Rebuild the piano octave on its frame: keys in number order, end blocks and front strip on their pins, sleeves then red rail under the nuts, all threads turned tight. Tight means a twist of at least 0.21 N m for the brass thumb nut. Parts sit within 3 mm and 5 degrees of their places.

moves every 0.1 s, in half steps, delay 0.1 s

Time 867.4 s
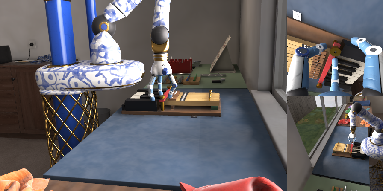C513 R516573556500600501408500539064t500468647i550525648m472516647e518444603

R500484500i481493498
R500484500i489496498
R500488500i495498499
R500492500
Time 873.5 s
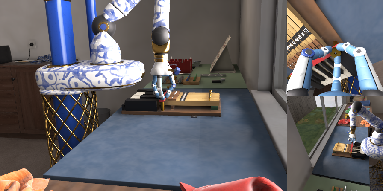C513 R517574556500600501401500484019t500483645i518502645m489515645e517443599

R498496501500530500500t501523486i461503477m519464475
R498496501498530501500t501523486m519463475
R499496503498530501500t501523487i461504477
R499496503500530500500t502523487i461505477m518462475
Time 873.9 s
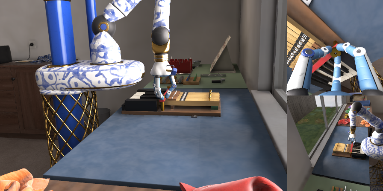C513 R517574555500600501400500502020t500483645i518502645m488515645e517444600

R499496503500530500500t502523486
R500498504500530500500t501518490i472498484m520470479
R502498506500528500500t500507497i500491499m506490496
R503498503502526499500t500502499i519490508m501503500
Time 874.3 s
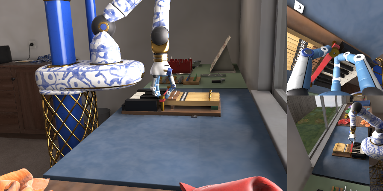C513 R516574555500600500402500522021t500481646i496517638m488514645e518444601

R505498502502512499500t500501499i519491507m499503500e504504509
R504502500500498500500t500501499i517492506m499503500
R504504498500494500500t500500499i516492505m498503500
R502504495499496498500t500497499i520494505m494503500
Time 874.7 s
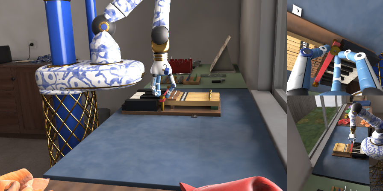C513 R516574556500600501405499531023t500478646i503517641m488516646e518445603

Rt500493500i527496506m490500501
Rt500491500i532496506m490498501
R503502497t500495501i523502503
R500496500i506503500m495499500
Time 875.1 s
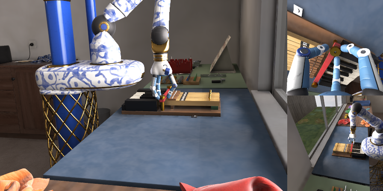C513 R516574556500600501404500530039t500472646i525512647m479517646e518445602

R498476501t500495501i501505500m492502500
R500456500500496500500t500489500i502506499m488505500
R501438502500478500500t500484500i508508500m485508500
R500428500501460502500t500482500i513509500m484509500
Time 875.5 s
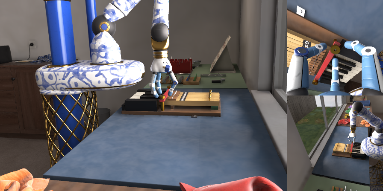C513 R516569556500600501404500528054t500466647i533517647m471517647e515442604

R499422498501444502500t500487500m488507500
R499420498500434500500
R500422500500432500500
R500426500500436500500
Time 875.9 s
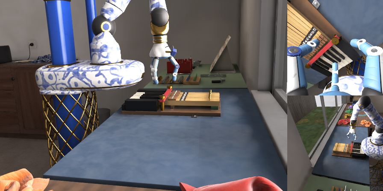C513 R516553556500600501400500491087t500448647i545526647m456526647e502430608

R500442500501448502500
R500458500501464502500
R502478499501482502500
hold
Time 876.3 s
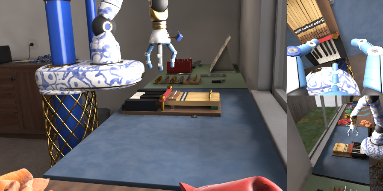C513 R516541556500600501410500456089t500448647i545526647m455526647e489423609

R500500500500498500500
R500500500
hold
hold
